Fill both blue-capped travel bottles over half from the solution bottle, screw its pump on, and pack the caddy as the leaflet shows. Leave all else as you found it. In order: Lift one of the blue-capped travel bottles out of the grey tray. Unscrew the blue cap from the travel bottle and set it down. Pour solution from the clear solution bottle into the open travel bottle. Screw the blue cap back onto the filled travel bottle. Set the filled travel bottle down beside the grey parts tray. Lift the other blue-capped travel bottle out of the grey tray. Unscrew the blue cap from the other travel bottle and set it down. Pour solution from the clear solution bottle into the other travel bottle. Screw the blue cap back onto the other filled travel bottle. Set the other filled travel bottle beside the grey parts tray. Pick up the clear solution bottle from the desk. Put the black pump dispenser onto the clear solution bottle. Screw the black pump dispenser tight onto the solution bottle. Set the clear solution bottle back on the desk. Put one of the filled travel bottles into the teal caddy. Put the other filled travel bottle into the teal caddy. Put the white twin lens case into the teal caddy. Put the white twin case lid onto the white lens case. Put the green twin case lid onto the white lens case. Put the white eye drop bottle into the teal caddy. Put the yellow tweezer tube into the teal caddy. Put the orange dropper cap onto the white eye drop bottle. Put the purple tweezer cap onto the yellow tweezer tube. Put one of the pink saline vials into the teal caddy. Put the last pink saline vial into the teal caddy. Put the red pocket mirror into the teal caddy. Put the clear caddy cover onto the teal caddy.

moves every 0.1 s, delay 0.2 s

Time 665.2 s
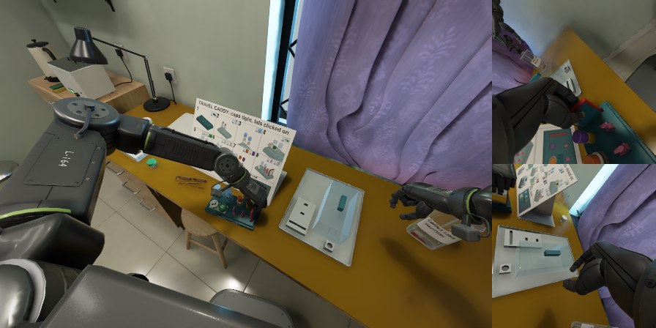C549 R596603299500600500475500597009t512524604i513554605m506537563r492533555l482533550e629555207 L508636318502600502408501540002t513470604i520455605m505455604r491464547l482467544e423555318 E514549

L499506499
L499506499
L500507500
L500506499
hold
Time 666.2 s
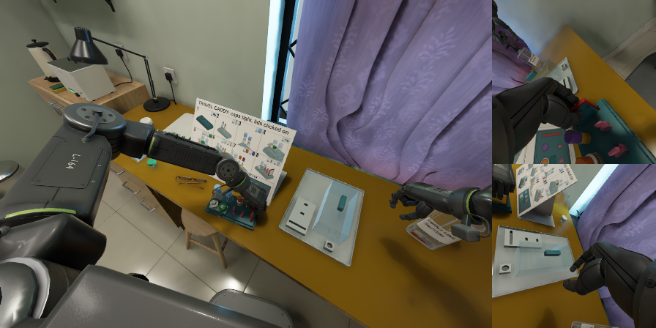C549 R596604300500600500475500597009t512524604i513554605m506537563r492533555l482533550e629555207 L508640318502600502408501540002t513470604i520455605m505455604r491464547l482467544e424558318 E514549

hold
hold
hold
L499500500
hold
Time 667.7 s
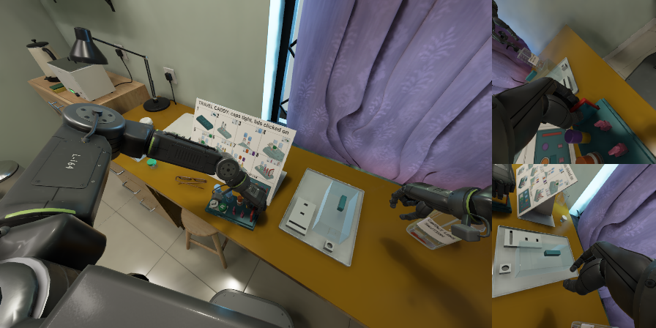C549 R596603300500600500475500597009t512524604i513554605m506537563r492533555l482533550e629555207 L508640318502600502408501540002t513470604i520455605m505455604r491464547l482467544e424558318 E514549

hold
hold
hold
hold
hold
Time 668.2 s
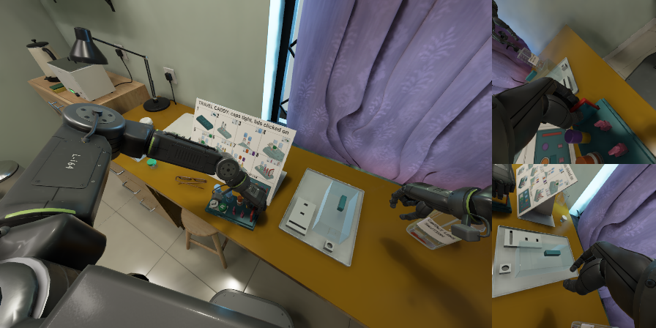C549 R596603300500600500475500597009t512524604i513554605m506537563r492533555l482533550e629555207 L508640318502600502408501540002t513470604i520455605m505455604r491464547l482467544e424558318 E514549

hold
hold
hold
hold
hold
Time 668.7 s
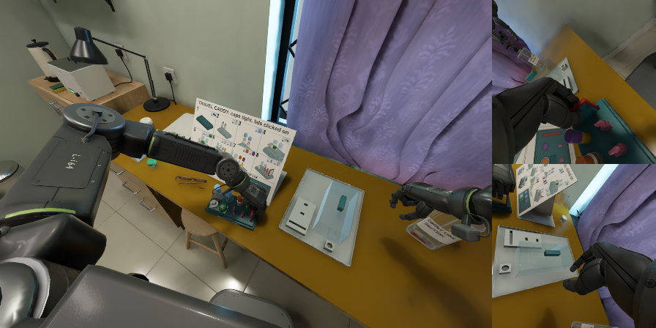C549 R596603300500600500475500597009t512524604i513554605m506537563r492533555l482533550e629555207 L508640318502600502408501540002t513470604i520455605m505455604r491464547l482467544e424558318 E514549

hold
hold
hold
hold
hold
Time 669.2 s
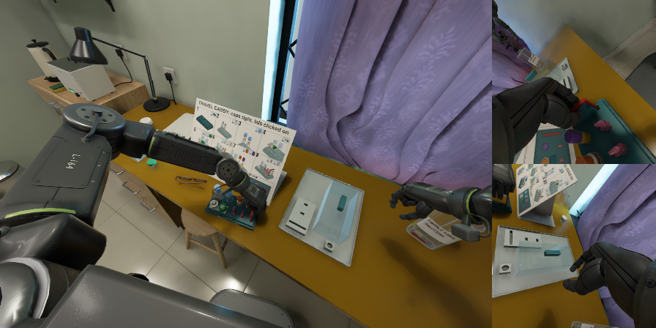C549 R596603300500600500475500597009t512524604i513554605m506537563r492533555l482533550e629555207 L508640318502600502408501540002t513470604i520455605m505455604r491464547l482467544e424558318 E514549

hold
hold
hold
hold
hold
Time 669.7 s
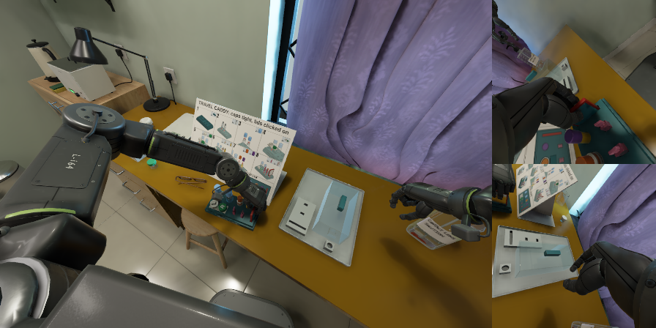C549 R596603300500600500475500597009t512524604i513554605m506537563r492533555l482533550e629555207 L508640318502600502408501540002t513470604i520455605m505455604r491464547l482467544e424558318 E514549

hold
hold
hold
hold
hold
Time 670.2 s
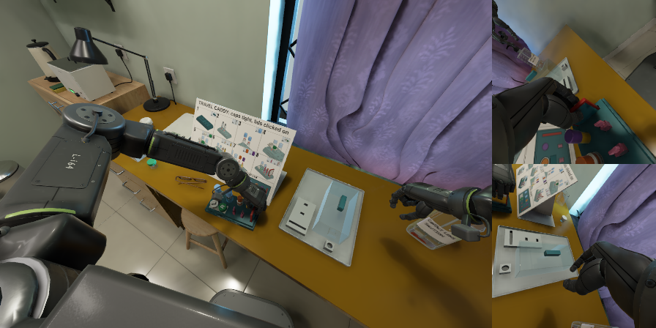C549 R596603300500600500475500597009t512524604i513554605m506537563r492533555l482533550e629555207 L508640318502600502408501540002t513470604i520455605m505455604r491464547l482467544e424558318 E514549

hold
hold
hold
hold
hold
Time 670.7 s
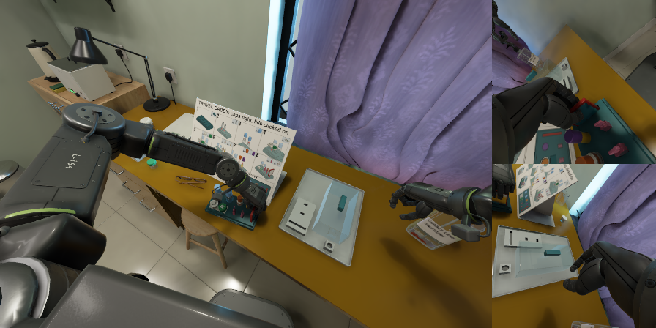C549 R596603300500600500475500597009t512524604i513554605m506537563r492533555l482533550e629555207 L508640318502600502408501540002t513470604i520455605m505455604r491464547l482467544e424558318 E514549

hold
hold
hold
hold
hold
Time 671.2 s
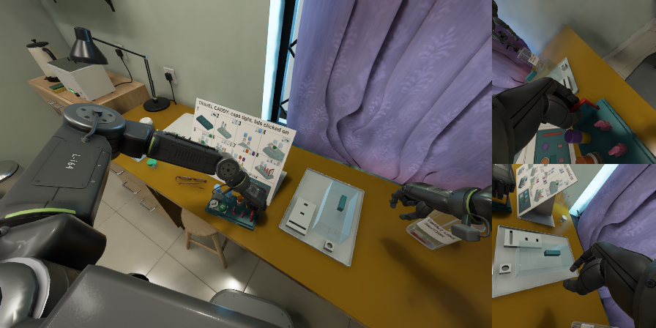C549 R596603300500600500475500597009t512524604i513554605m506537563r492533555l482533550e629555207 L508640318502600502408501540002t513470604i520455605m505455604r491464547l482467544e424558318 E514549

hold
hold
hold
hold
hold
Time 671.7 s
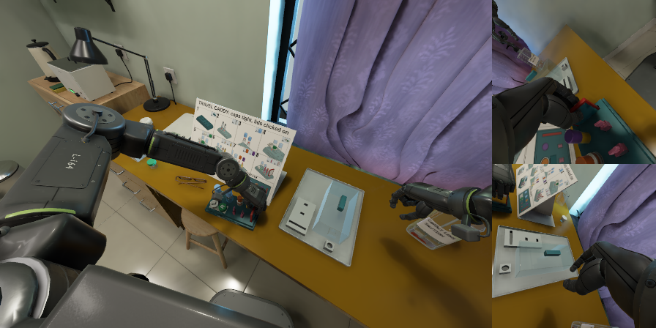C549 R596603300500600500475500597009t512524604i513554605m506537563r492533555l482533550e629555207 L508640318502600502408501540002t513470604i520455605m505455604r491464547l482467544e424558318 E514549

hold
hold
hold
hold
hold
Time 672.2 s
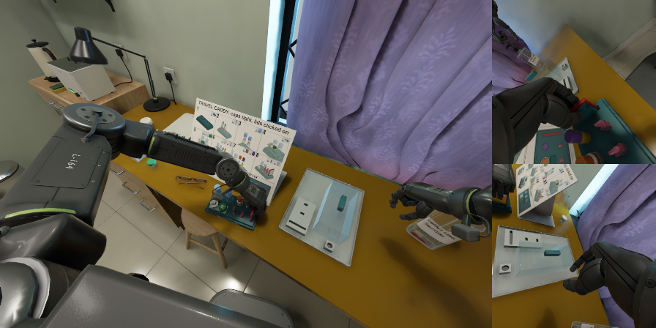C549 R596603300500600500475500597009t512524604i513554605m506537563r492533555l482533550e629555207 L508640318502600502408501540002t513470604i520455605m505455604r491464547l482467544e424558318 E514549

hold
hold
Rt500498501i500503501m500499501
Rt500491502i500512502m499501511
Rt500479501i502522501m498510528
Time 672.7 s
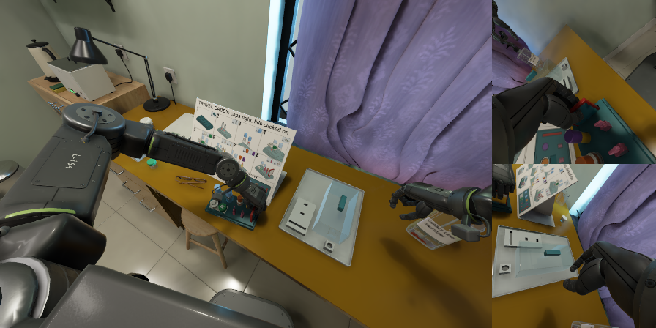C549 R596603300500600500475500597009t512524604i513554605m506537563r492533555l482533550e629555207 L508640318502600502408501540002t513470604i520455605m505455604r491464547l482467544e424558318 E514549

Rt500471499i505527499m498537539
Rt500475497i505523497m500546529
Ri505513497m502540512
Rm502522501
hold
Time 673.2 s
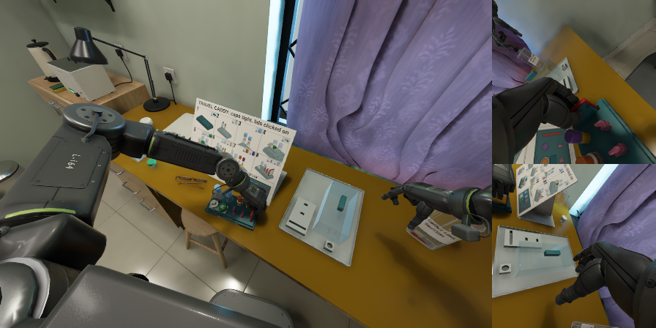C549 R596603300500600500475500597067t512496605i517584606m503568604r492533555l482533550e629555207 L508640318502600502408501540002t513470604i520455605m505455604r491464547l482467544e424558318 E514549

hold
hold
R493506508500491500500t500501500i500495501m500497500 Lt501489496i499505498m500506497l500501501
R486513517500482500500t500507501i500488501m500492500 Lt500496499i500502499m500502499
R478521528500470500500t500512501i501485501m500488500 Lt500501500i500499500m500499500l500499500
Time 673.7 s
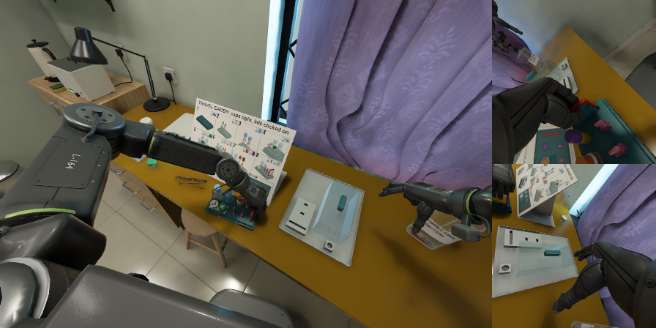C549 R596603300500600500475500597080t512490603i519589604m505590605r492533555l482533550e629555207 L508640318502600502408501540002t513470604i520455605m505455604r491464547l482467544e424558318 E514549

R473526536500463500500t500514501i501488500m500488500 Lt500501500i500499500l500499499
R470529539500459500500t500512500i500488500m500488500 Lt500502500i500498500m500498500
R471529539501461500500t500511500i500488500m500488500
R475527531501468501500t500513500i500493500m500488500 Ll501500500
R481524521501477501500i500495500m500495500 L499497498i500497500m500497500r500501502l501500501
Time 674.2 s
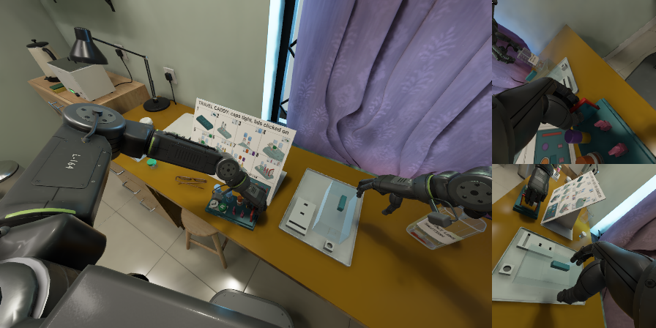C549 R587613311501600499436501577054t512505605i520570605m505574605r492533555l482533550e629550228 L508640318502600502408501540006t513472604i520453605m505453605r491464547l482466544e424558318 E514549

R489516511501487501500t500503500i500497500m500495500 L499485498m500497500r500501503
Ri500499500m500499500 L497472499499498500500i500497500m500497500r500502506l500501504
Rt501511498i499494499m500493499r500500499l500500499 L485462504499490500500r500500504
Rt500502500i500499500m500498500r499500500l501500500 L469459509499481501500r500500502e463468482
Rt501509498i500495499m500495499 L453463514499472501500r500500502l501500501e447475470
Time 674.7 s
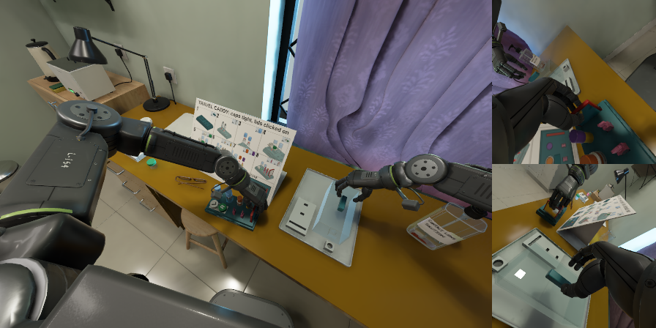C549 R580622321500600499415500552033t512516605i520561605m505563605r492533555l482533550e625553245 L508636318502600502408501539010t513473604i520450605m505450605r491465550l482467546e422556317 E514549

Rt500496500i500502500m500501500r500500501l500500501 L443467517499466501500l501500501e435492457
L437471519499462500500l501500502
Rm500502501 L435472521499460501500r500500502
Rt500498501 L435472521499460501500l500500501
L436472521499460501500
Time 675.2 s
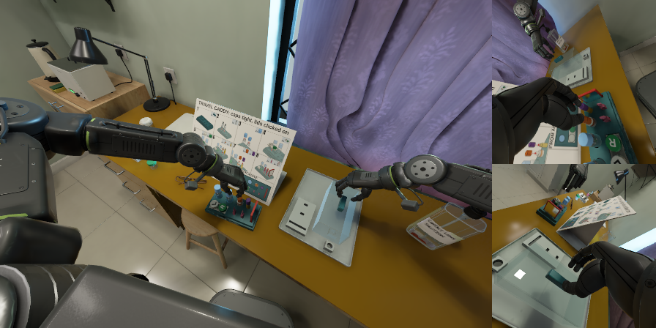C549 R580622321499600500415500552027t513520604i520559605m505560605r492533556l482533550e626553245 L488620324501600501400501499011t513473604i520449605m505449605r491465554l482468549e399548303 E514549

L438473520499461501500r500501501
L441475518499463501500
L450479515499469501500
L462484511499477501500
L478490507500486501500
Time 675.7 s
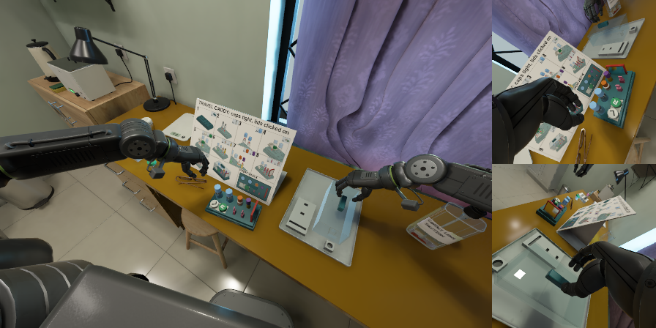C549 R580622321500600500415500552030t513518605i520560605m505560605r492533556l482533550e626553245 L459607334501600500421501439011t513473604i520449605m505449605r491466556l482468550e380554275 E514549

hold
L497499500500498501500
L499500499
hold
hold
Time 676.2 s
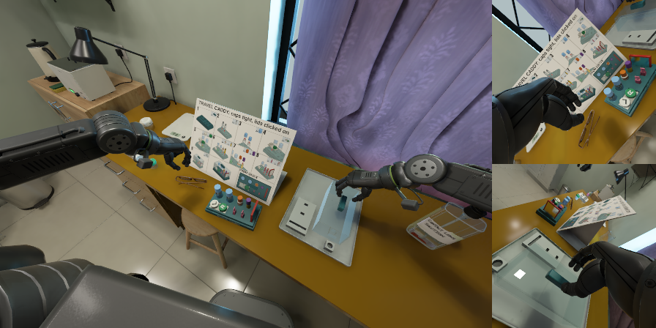C549 R580622321500600500415500552030t513518605i520560605m505560605r492533556l482533550e626553245 L451603336500600500432500426011t513473604i520449605m505449605r491466556l482468550e378555271 E514549

hold
L501499499
R501500499
hold
hold
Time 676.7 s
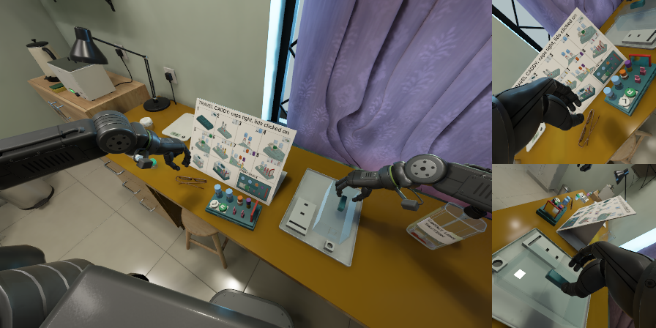C549 R580622321500600500415500552030t513518605i520560605m505560605r492533556l482533550e626553245 L451604336500600500432500426011t513473604i520449605m505449605r491466556l482468550e378555271 E514549

hold
hold
hold
hold
R500501499e499498501
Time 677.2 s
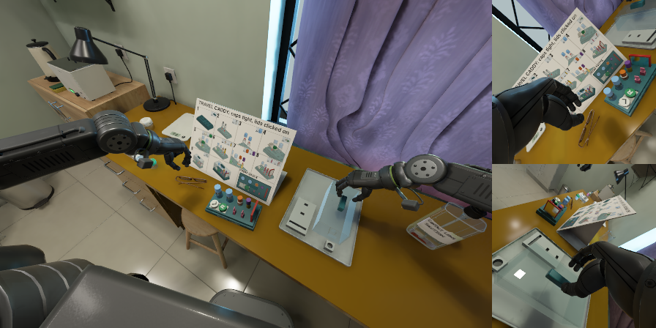C549 R581622321500600500415500552030t513518605i520560605m505560605r492533556l482533550e626553245 L451603336500600500432500427011t513473604i520449605m505449605r491466556l482468550e378555271 E514549

R501509498e499501503
R501519498500499499500e498504505
R501525498
R500525499
R500517499
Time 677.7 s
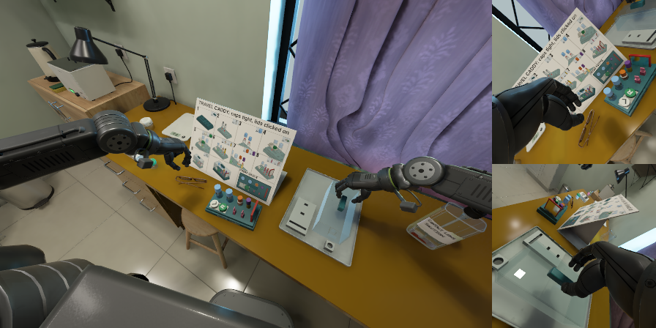C549 R581626321500600500415500552030t513518605i520560605m505560605r492533556l482533550e625555247 L451603336500600500432500427011t513473604i520449605m505449605r491466556l482468550e378555271 E514549

hold
hold
hold
hold
Rt500506500i500496501m500495500
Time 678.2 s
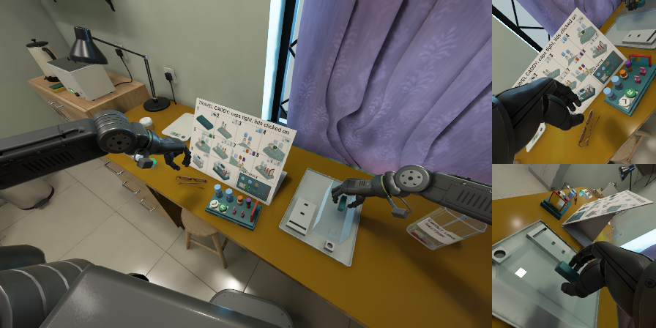C549 R581632321500600500414501552030t513518605i520560605m505560605r492533556l482533550e625557248 L451603336500600500432500427011t513473604i520449605m505449605r491466556l482468550e378555271 E514549

hold
Rt500506500i500495500m500494500
Rt500505500i500493500m500494500
Rt500505500i500494500m500494500
Rt500505500i500494500m500499500
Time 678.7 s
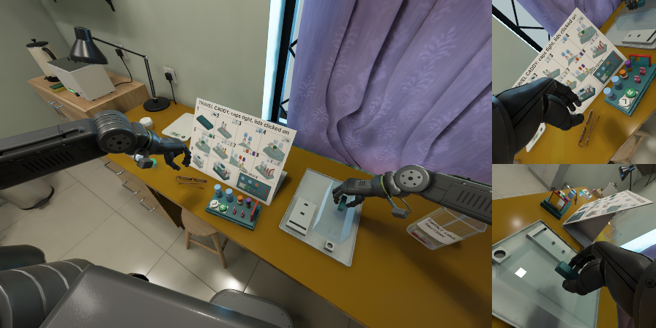C549 R581632321501600500414501552019t513523605i520556606m505555605r492533556l482533550e625557248 L451603336500600500432500427011t513473604i520449605m505449605r491466556l482468550e378555271 E514549

Rt500503499i500497499m500498499
Rt501512496i499493497m500493497r500501498l500500498
Rt502520492i498489496m499489495r500500497
Rt502524490i498487495m499488494l501500498
Rt502523490r500500498l501500498
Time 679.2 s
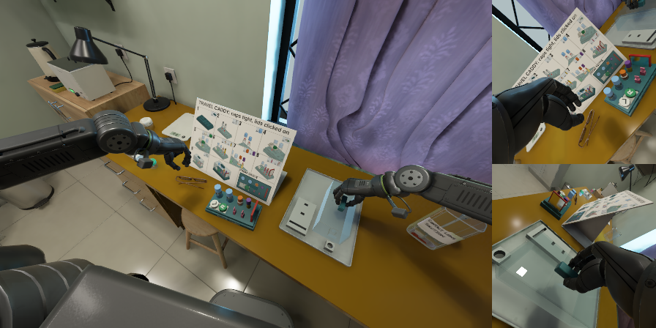C549 R581632321501600500414501552012t513527605i520552606m505552606r492534555l482533550e625557248 L451603336500600500432500427011t513473604i520449605m505449605r491466556l482468550e378555271 E514549

Ri498487495m500488495r500500498
Rr500500498l500500498
Rr500500498l500500498
hold
Rr500500498l500501498
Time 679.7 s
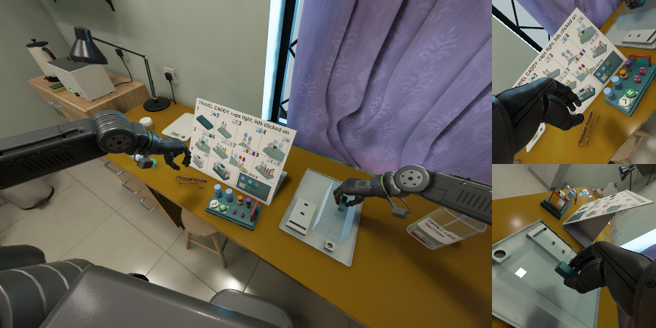C549 R581632321500600500414501552010t513528604i520551605m506551605r492534552l482533547e625557248 L451603336500600500432500427011t513473604i520449605m505449605r491466556l482468550e378555271 E514549

hold
hold
Rr500501499l500501498
hold
hold
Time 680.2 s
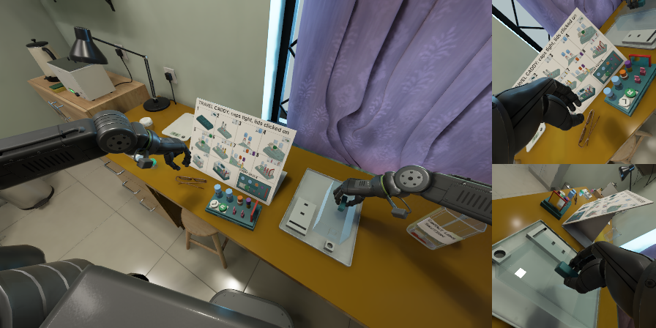C549 R581632321500600500414500552010t513528604i520551605m506551605r492533549l482534544e625557248 L451603336500600500432500427011t513473604i520449605m505449605r491466556l482468550e378555271 E514549

R500484499500501500500r499501499
R500468499500502500500 L501500499501501500500
R499448499501504500500e504477487
R495438499500507500500
R479440500500514500500
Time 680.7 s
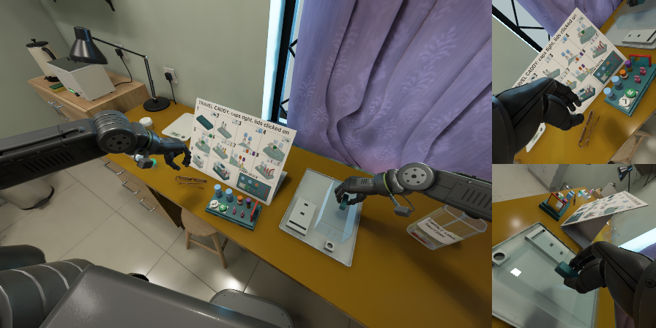C549 R581628321500600500415500553010t513528604i520551605m506551606r491535548l482535543e625555246 L451603336500600500432500427011t513473604i520449605m505449605r491466556l482468550e378555271 E514549

R460451502500521500500r500501499 L499499499
R442470503500527500500
R431485503500530501500
R425495503500531501500e472475550
R423498503500531501500e464483559
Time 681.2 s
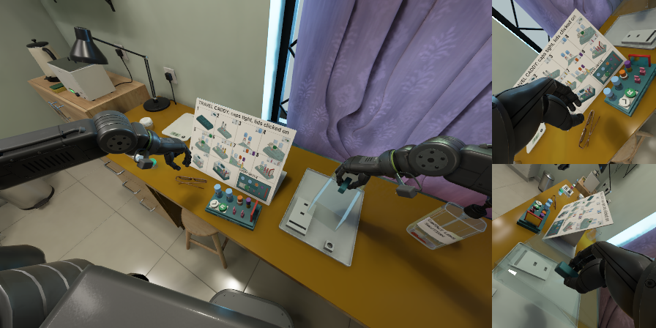C549 R567605322502600500433501574010t513528604i520551605m506551606r491536547l482535543e623540249 L451603337500600500432500427011t513473604i520449605m505449605r491466556l482468550e378555271 E514549

R423498503501531501500e455492565
R423498504501531502500e445498567
R423498504502532502500e432501567
R423498503501532501500e419494562
R423499503501532501500e406484552
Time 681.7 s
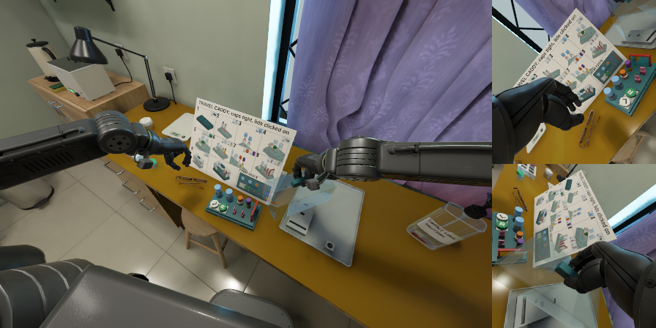C549 R537604323501600499470502595010t513528604i520551605m506551606r491536547l482535543e609535270 L451604336500600500432500427011t513473604i520449605m505449605r491466556l482468550e378555271 E514549

R424499503501531500500e395475538
R427499503501530500500e401490527
R433500502501528500500e412503517
R451506500501521501500e435512510
R470513499501513501500e456511505
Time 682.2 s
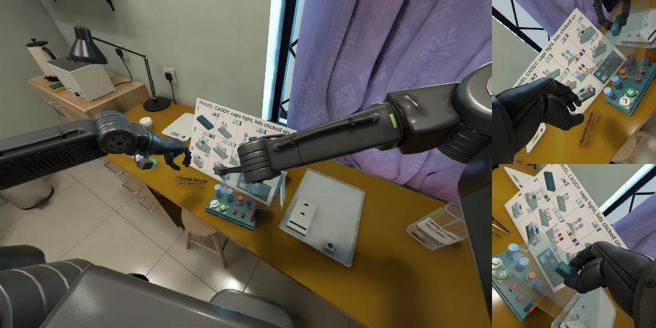C549 R501604326501600499522501598010t513528604i520551605m506551606r491536547l482535543e561530293 L451604336500600500432500427011t513473604i520449605m505449605r491466556l482468550e379555271 E514549

R488512499501507501500
hold
hold
R500499498
hold
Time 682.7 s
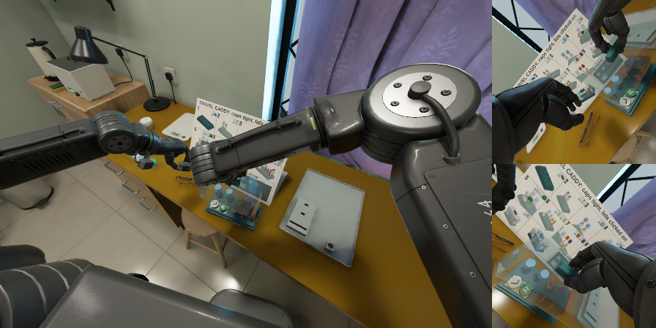C549 R490608326500600500538500592010t513528604i520551605m506551606r491536547l482535542e550534294 L452604336500600500432500427011t513473604i520449605m505449605r491466556l482468550e379555271 E514549

hold
Rt503522491m499487494
hold
L502499498
hold
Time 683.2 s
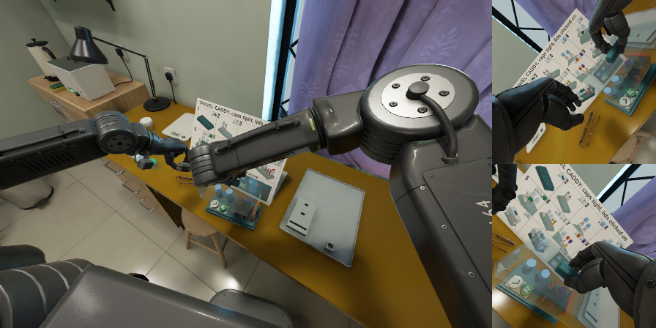C549 R489608326500600500538500593010t513528604i520551605m506551606r491536547l482535542e550534294 L452604336500600500432500427011t513473604i520449605m505449605r491466556l482468550e379555271 E514549

hold
L501499499
hold
hold
hold
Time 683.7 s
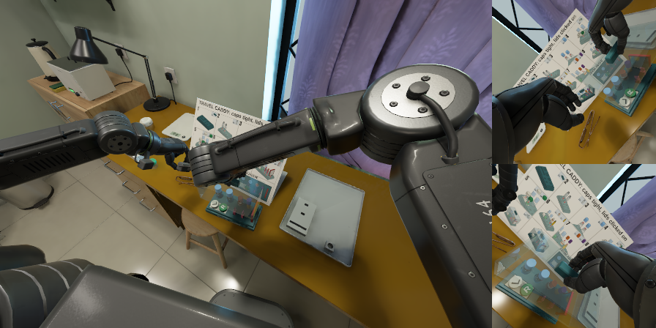C549 R489608326500600500538500593010t514528604i520551605m507551605r491536547l482535542e550534294 L452604336500600500432500427011t513473604i520449605m505449605r491466556l482468550e379555271 E514549

hold
hold
R502508499500499498500
R503518499500498497500
R502527498
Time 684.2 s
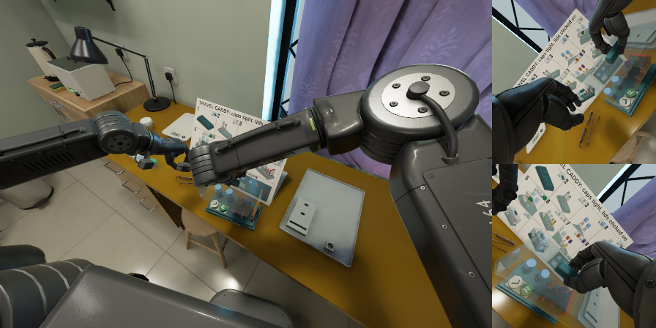C549 R489608326500600500538500593010t514528604i520551605m507551605r491536547l482535542e550534294 L452604336500600500432500427011t513473604i520449605m505449605r491466556l482468550e379555271 E514549

R502530498e498525505
R501531498e498529505
R501528499e499527504
R500518499
R501508498
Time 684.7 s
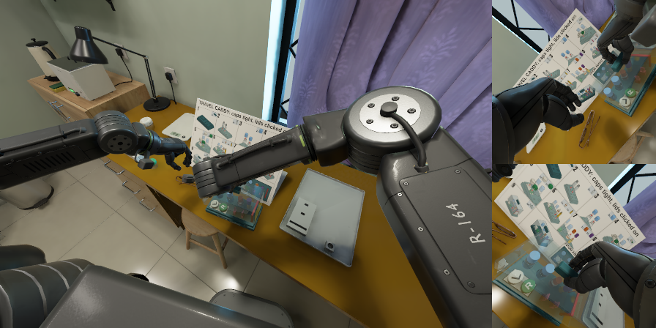C549 R490619326502600500536499593010t514528604i520551605m507551605r491536547l482535542e548542296 L452604336500600500432500427011t513473604i520449605m505449605r491466556l482468550e379555271 E514549

hold
hold
hold
hold
Ri498488496l501499502
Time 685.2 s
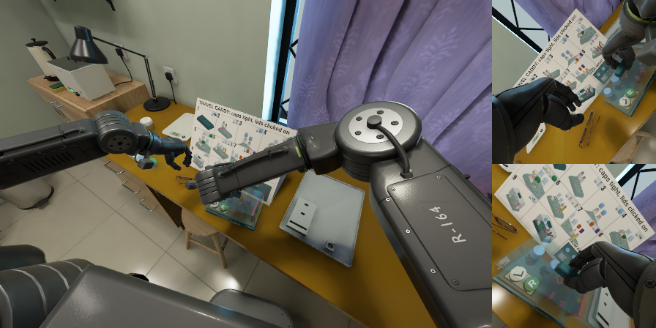C549 R490624326502600500536499593010t514528604i520551605m507551605r491536547l482535542e548546297 L452603336500600500432500427011t513473604i520449605m505449605r491466556l482468550e379555271 E514549

hold
Rl501498502
Rm498487493
Rl501498502
Rl501499501
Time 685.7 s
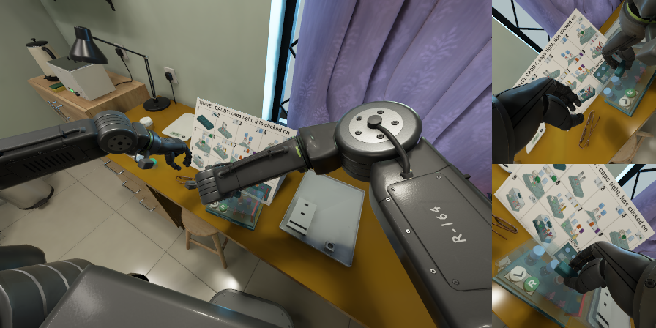C549 R490624326502600500536499593010t514528604i520551606m507551605r491536547l482533544e548546296 L452603336500600500432500427011t513473604i520449605m505449605r491466556l482468550e379555271 E514549

hold
hold
hold
hold
hold
